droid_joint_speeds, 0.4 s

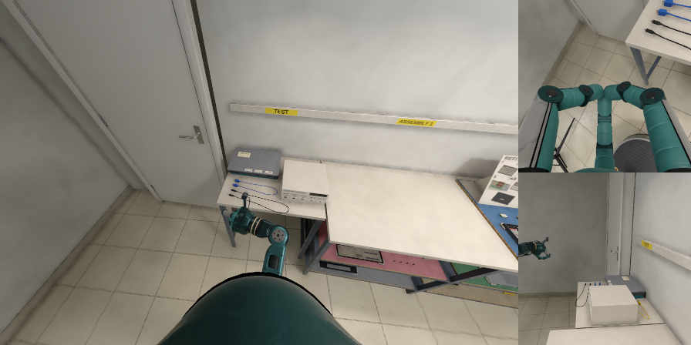R joints 15 -5 115 84 -80 90, 460 112 1075, 54 56 -63, -6 -72 -69, 1, tips 0 -11 147, 7 4 147, -7 4 147. Torso joints 825. Base. Head -1 47. Camera 109 -2 1719, 68 -1 -74, -1 -100 0

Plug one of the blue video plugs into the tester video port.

[0.00, 0.03, -0.05, 0.00, 0.00, 0.00, 0.84, 0.000, 0.000, 0.000, 0.000, 0.000, 0.000, 0.000, 0.000, 0.000, 0.000, 0.037, 0.001, 0.049, 0.00, 0.00]
